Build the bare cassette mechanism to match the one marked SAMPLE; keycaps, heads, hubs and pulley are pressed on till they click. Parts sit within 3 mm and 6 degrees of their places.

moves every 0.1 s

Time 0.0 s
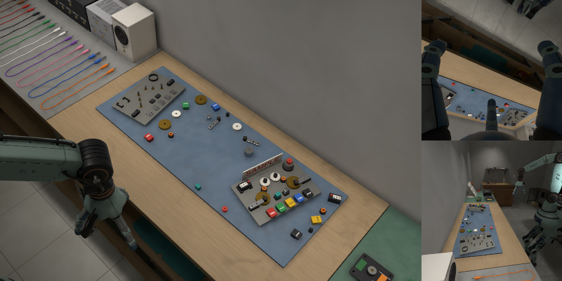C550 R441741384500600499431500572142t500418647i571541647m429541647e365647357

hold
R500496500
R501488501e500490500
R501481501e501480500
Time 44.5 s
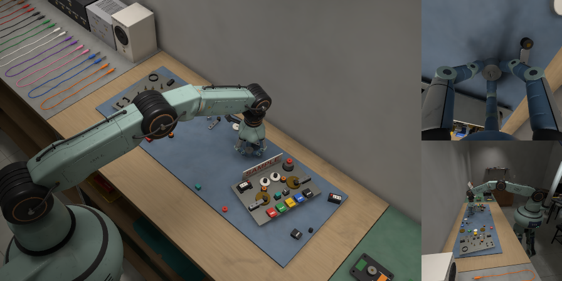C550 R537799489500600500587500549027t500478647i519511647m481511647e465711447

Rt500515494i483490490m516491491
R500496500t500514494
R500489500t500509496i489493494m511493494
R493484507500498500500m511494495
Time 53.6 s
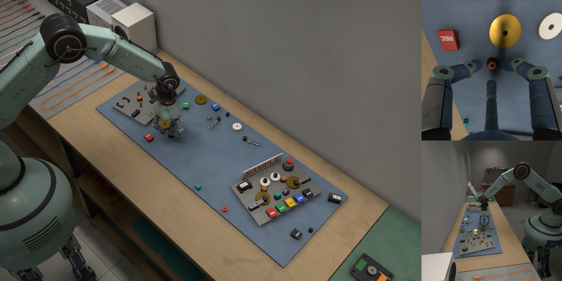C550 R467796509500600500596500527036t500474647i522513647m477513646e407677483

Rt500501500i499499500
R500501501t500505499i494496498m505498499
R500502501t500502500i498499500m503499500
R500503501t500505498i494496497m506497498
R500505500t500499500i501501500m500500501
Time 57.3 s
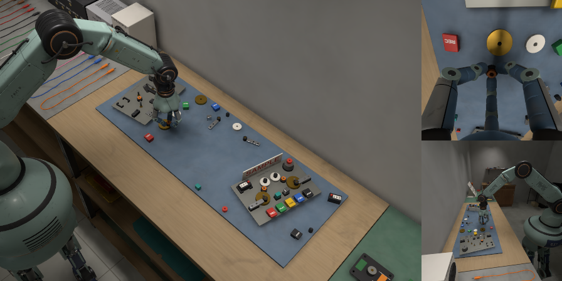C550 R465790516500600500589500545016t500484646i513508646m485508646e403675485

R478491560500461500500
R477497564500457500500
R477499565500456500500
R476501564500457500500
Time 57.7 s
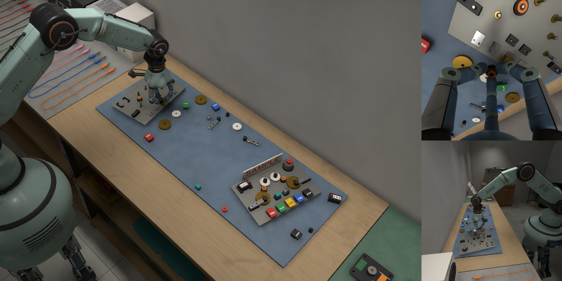C550 R455787543500600500546500589016t500484646i513508646m485508646e397679498

R477502561501462500500
R480503555501470501500
R486507540500480500500
R493513520501490500500
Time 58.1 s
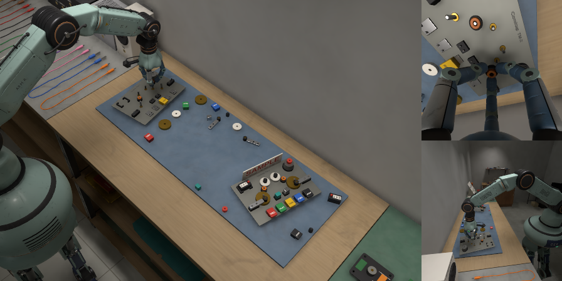C550 R446789566500600499502501600016t500484646i513508646m485508646e393689509

R498513505501497500500
R500508500
hold
hold
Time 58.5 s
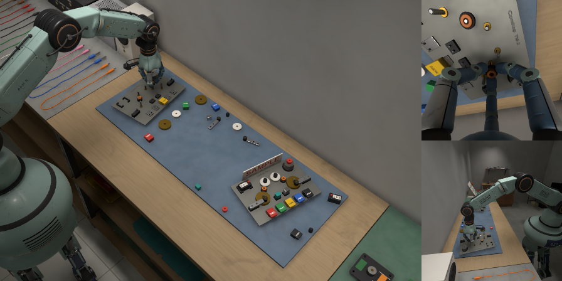C550 R446792567500600500499500600016t500484646i513508646m485508646e394692510

hold
hold
R500502499
R500504499499500499500
R500505500
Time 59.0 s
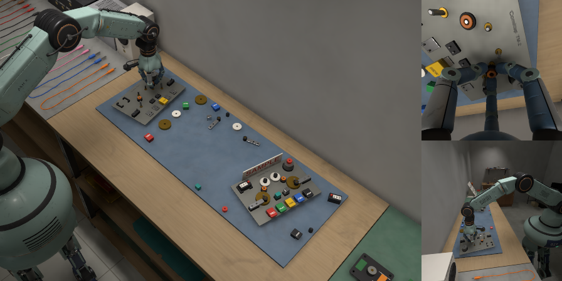C550 R446794567500600499499501600016t500484646i513508646m485508646e394692511

R500505500
R500505500i493495496
R500506500
R500506500
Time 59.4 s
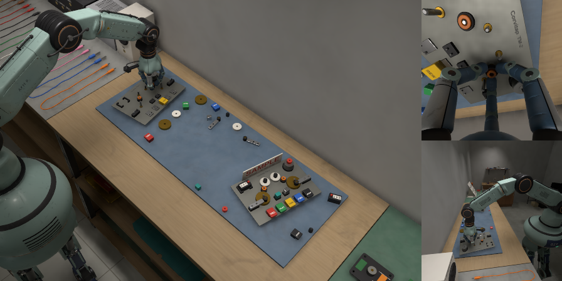C550 R446796567500600499499501600016t500484646i513508646m485508646e394693511

R500506500
R500505500
R500504500
hold
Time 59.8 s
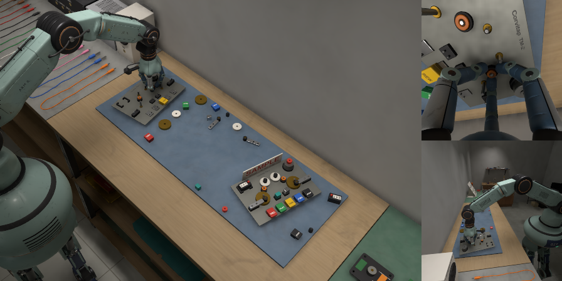C550 R446798567500600499499501600016t500484646i514508646m485508646e394694512

hold
hold
Rt500503499i497498499m504498499
Rt500499500i501500500m499500500
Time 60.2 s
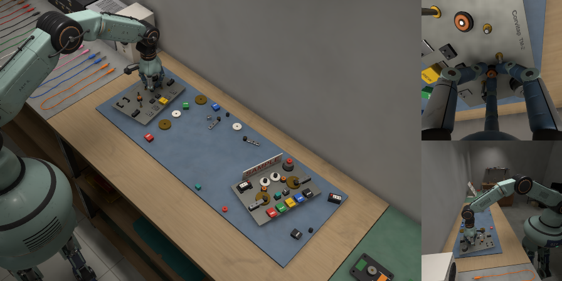C550 R446798567500600499499501600017t500484646i514508647m485508646e394694512

Rt500497500i502501500m498501500
Rt500496500i504502500m496502500
Rt500496500
Ri503502500m498501500
Ri502501500m499501500
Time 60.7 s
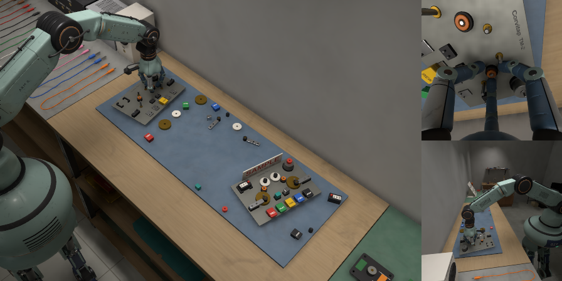C550 R446798567500600499499501600026t500479646i518510647m481510646e394694512

Rt500499500
R500495500
R500487500
R503476495500501500500
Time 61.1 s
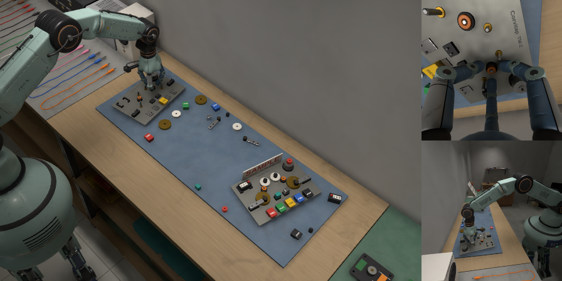C550 R446794567500600499499501600028t500478646i519511647m481511646e394693511

R507467486500503500500
R515472470500506500500
R525487452500509500500
R530498441500512500500
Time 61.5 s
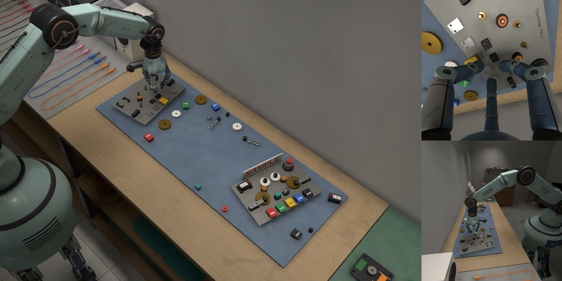C550 R452785555501600499508501600028t500478646i519511647m481511646e395683503

R532500437500514500500
R531500438500516500500
R531500438500517500500
R532500439499518500500
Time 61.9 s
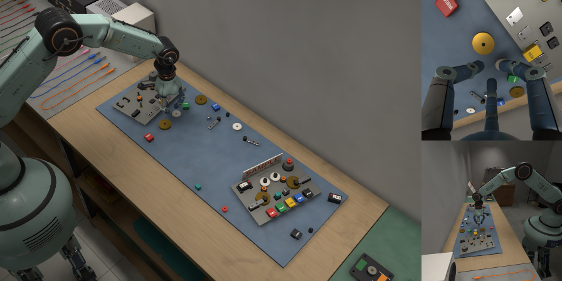C550 R468785524500600500534500594028t500478646i519511647m481511646e402677490

R532500438499519500500
R532500437500520500500
R531500438500520500500
R531500438499520500500
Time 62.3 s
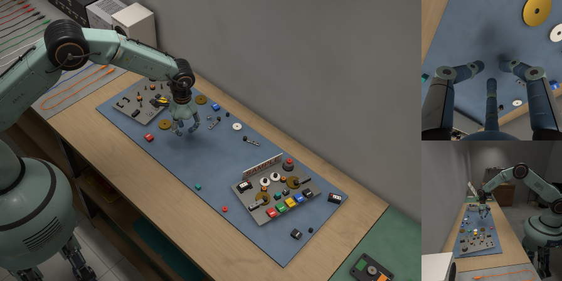C550 R480785501500600500557500582028t500478646i519511647m481511646e410677476

R531501438499520500500
R531501439500520500500
R531500438500520500500
R531500439499518499500
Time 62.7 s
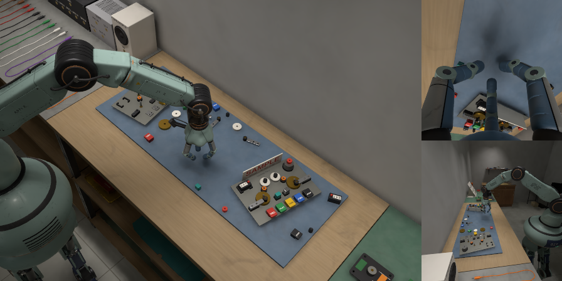C550 R495785471499600500581500559028t500478646i519511647m481511646e418682462

R531501438499518499500
R532501438500517500500
R531502438500515500500
R528509443500513499500
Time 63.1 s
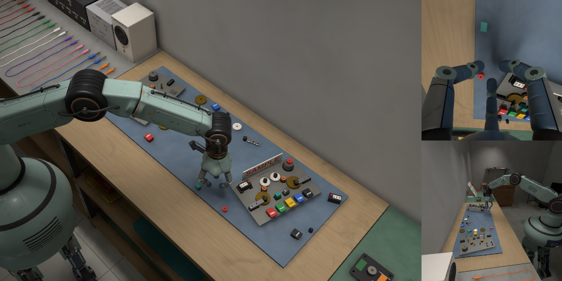C550 R509786444500600501593500537028t500478646i519511647m481511646e426693447

R524519452499511499500
R516525468499508500500
R509525484500505500500
R504517495500502499500
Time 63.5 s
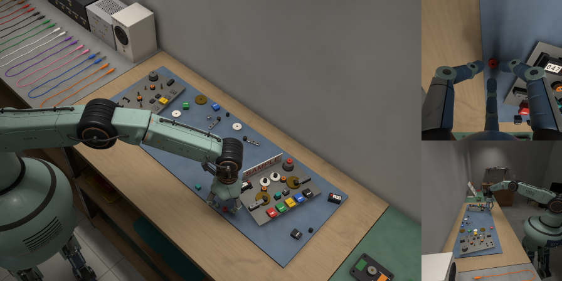C550 R515796432499600501596501527028t500478646i519511647m481511646e431710438

R501507499
hold
hold
hold
R500501501
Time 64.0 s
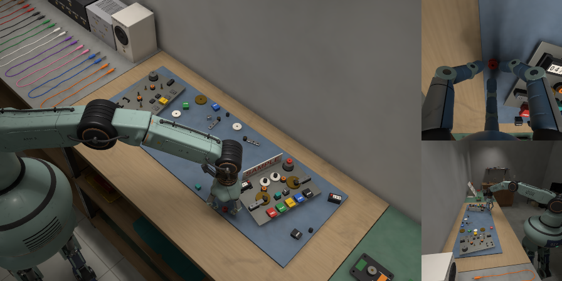C550 R515796432500600500596500527028t500478646i519511647m481511646e432711438

R500502502
R500503502
R500504501499499500500
R500505501
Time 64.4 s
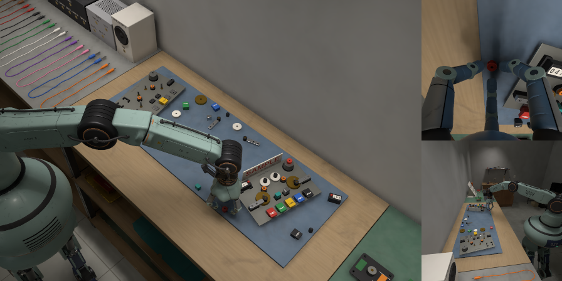C550 R515798432500600500596500528028t500478646i519511647m481511646e432711438

R500505501
R500505500
R500506500
R500506500
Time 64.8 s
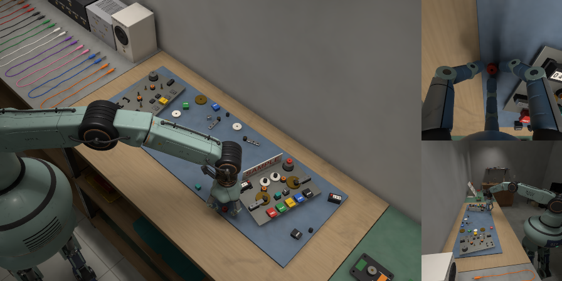C550 R515800432500600499596500528028t500478646i519511647m481511646e432712438

R500506500
R500505500
R500504500
R500500500
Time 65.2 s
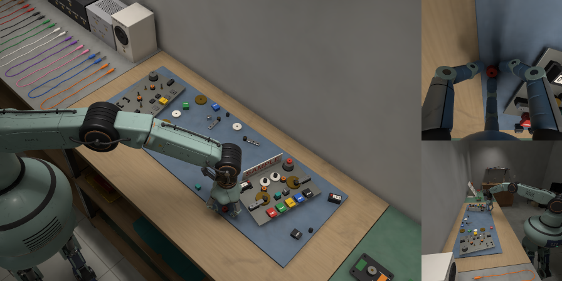C550 R515802432500600500596500528028t500478646i519511646m481511646e432714438

hold
R500500500
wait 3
Rt500504500i496498500m504498500
hold
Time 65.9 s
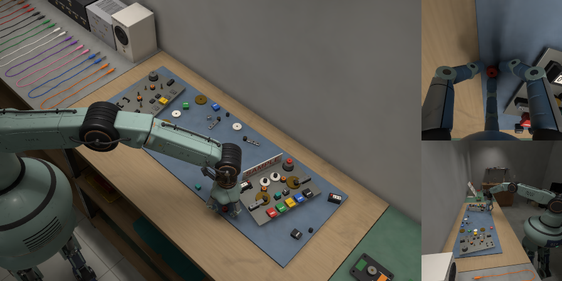C550 R515802432500600500596500528027t500479646i518511647m481511646e432713438

Rt500504500i496498500m504498500
Rt500504500i496497500m504498500
Rt500504500i496497500m504498500
Rt500504500i496497500m504498500
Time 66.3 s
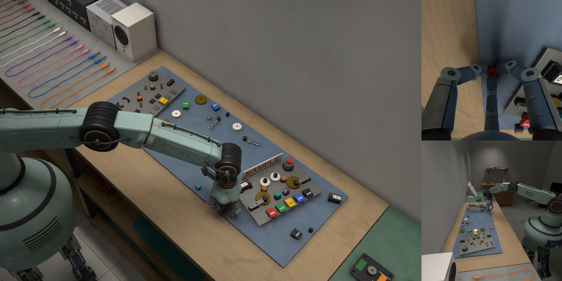C550 R515802432500600500596500528018t500483646i515508647m486509647e432713438

Rt500501500i499499500m500499500
Rt500503498i495497497m504497497
Rt500506497i491495495m509495495
Rt500508496i488493493m511494494
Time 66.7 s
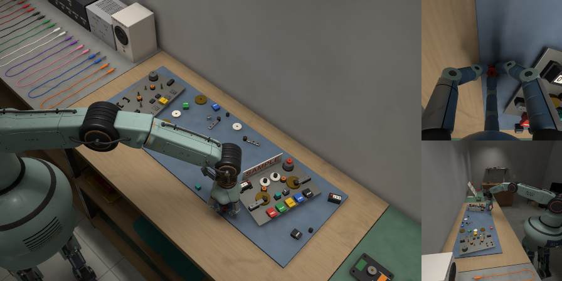C550 R515802432500600500596500528015t500485646i513508647m487508646e432713438

R500499500i489494494
R500493501
R499484503500499500500i490495495
R494472512500497500500
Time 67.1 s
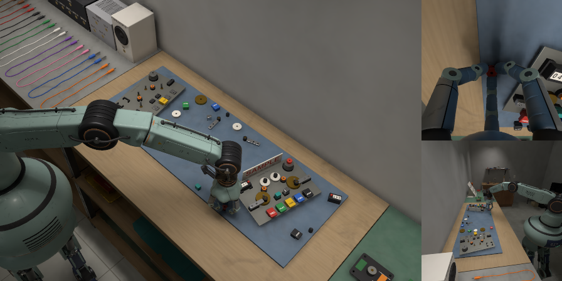C550 R515800433500600499596500528013t500485646i512507646m487507646e432711439

R489465524500496500500
R481469541500495500500
R476481553500494500500
R473490559500493500500
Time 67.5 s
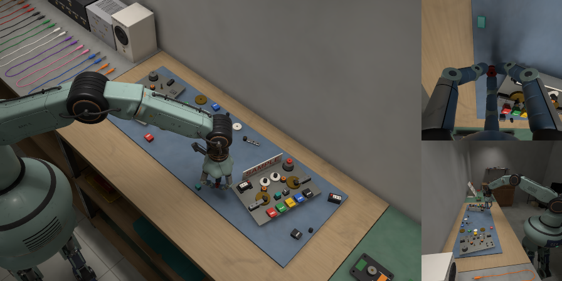C550 R507787449501600499593499536013t500485646i512507646m487507646e426693448

R472496561500492501500
R472500560500491501500
R473500561500491501500
R473500561501491500500
